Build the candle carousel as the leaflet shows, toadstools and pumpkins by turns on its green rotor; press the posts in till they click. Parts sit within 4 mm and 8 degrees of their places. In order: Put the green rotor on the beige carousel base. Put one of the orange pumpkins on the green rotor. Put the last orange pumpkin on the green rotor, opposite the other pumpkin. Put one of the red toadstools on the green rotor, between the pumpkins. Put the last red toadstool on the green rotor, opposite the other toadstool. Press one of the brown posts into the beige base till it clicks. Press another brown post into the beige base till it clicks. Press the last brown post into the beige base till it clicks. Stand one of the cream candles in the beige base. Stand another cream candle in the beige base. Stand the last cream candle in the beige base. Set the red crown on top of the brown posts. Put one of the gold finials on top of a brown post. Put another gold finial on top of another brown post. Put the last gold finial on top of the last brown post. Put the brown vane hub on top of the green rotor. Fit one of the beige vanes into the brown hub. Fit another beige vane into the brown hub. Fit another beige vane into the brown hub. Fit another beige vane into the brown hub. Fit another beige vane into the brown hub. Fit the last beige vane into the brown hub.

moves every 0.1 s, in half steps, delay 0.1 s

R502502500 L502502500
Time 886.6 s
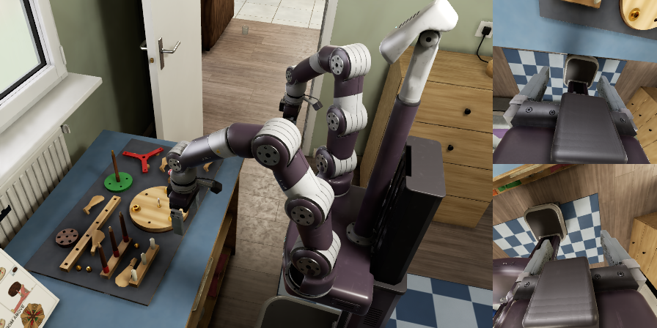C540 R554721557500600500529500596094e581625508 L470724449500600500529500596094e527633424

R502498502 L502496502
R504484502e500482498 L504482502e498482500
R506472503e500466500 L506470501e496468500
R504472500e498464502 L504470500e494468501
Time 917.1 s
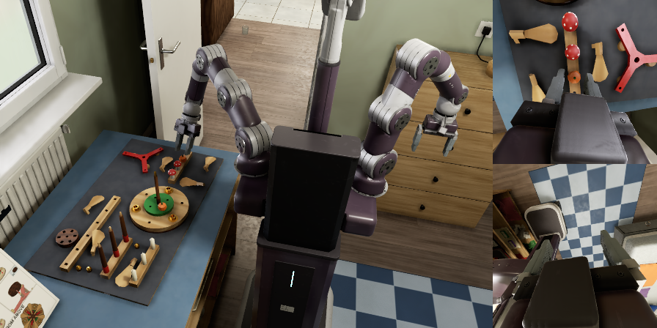C540 R671715529500600500598500479094e629619500 L450770583479591464414500550039e488657571

hold
L502502498
L500512498502500500500
L498526496
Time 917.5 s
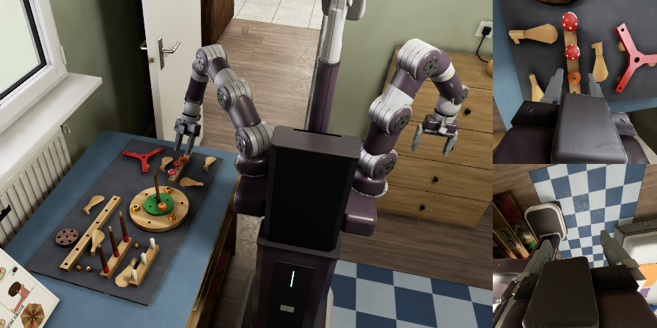C540 R671715529500600500598500479094e629619500 L449770583479591464414500550044e487657571

L496536496
L498540496
L502536496
L504526496
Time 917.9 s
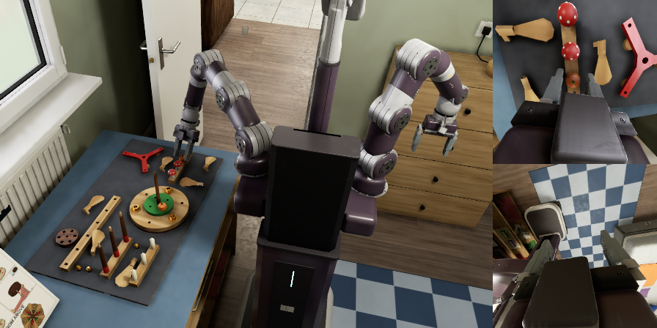C540 R671715529500600500598500479094e629619500 L448778582479591465414500550044e485663573

L504514496
hold
L502502498
hold
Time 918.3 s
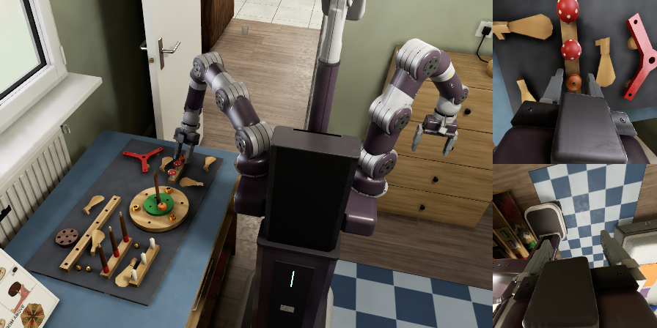C540 R671715529500600500598500479094e629619500 L449781582479591465414500550044e485666574

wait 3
L502498496
hold
hold
L504500496500502500460
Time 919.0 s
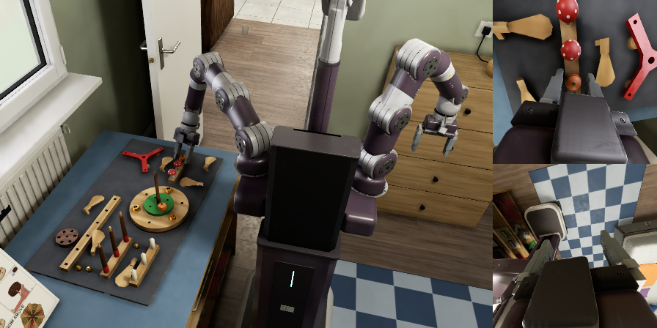C540 R671715529500600500598500479094e629619500 L448781582479591465414500550044e484666574

L504500496500502500460
L502500496500500502490
L502500496500500502490
L502500496502500500490
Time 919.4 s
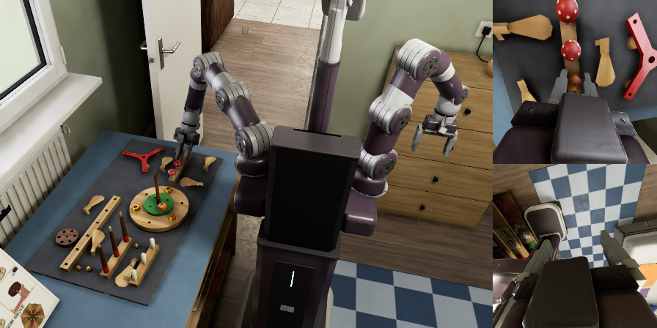C540 R671715529500600500598500479094e629619500 L448781582479591465414499551029e485666574

L502486498
L502464496
L489446489500492500500
L472438481502482500500
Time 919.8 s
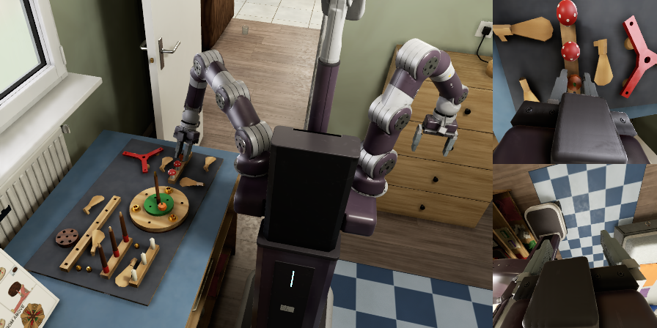C540 R671715529500600500598500479094e629619500 L448777582479592466414499551029e485662572

L460442461502474498500
L456452443504468498500
L463468419504460500500
L471482396502454500500
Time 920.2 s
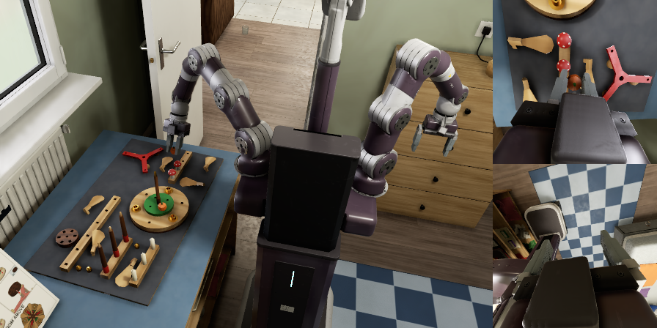C540 R671715529500600500598500479094e629619500 L440765575486593465406499535029e481653563

L481498383500452500500
L487510378498450500500
L491516376496450500500
L495520377496452500500
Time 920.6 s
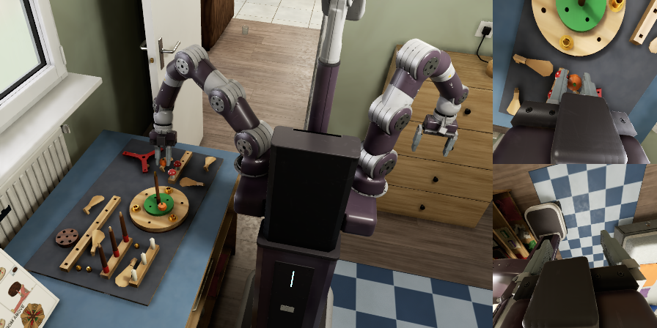C540 R671715529500600500598500479094e629619500 L435763551499593464400499499029e472650549

L496522391494458501500
L496520407494468501500
L497518433496480500500
L499520458496488500500
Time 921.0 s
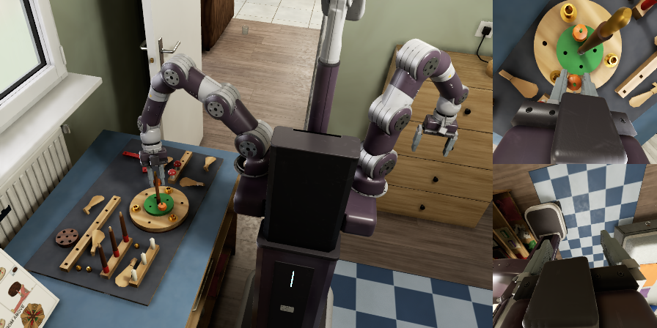C540 R671715529500600500598500479094e629619500 L433768527512592464405499468029e464652536

L500516478
L503508492
hold
hold
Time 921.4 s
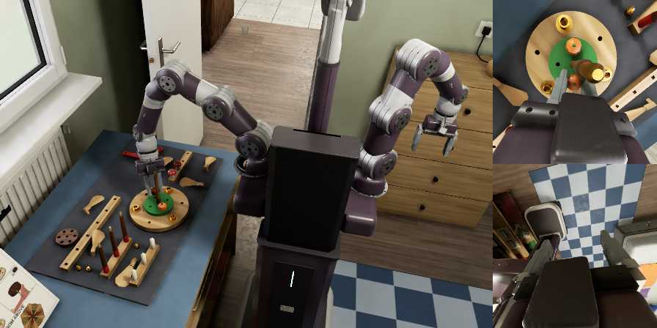C540 R671715529500600500598500479094e629619500 L433771521514592463407499462029e461654533

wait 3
L504502500
hold
hold
L502500498
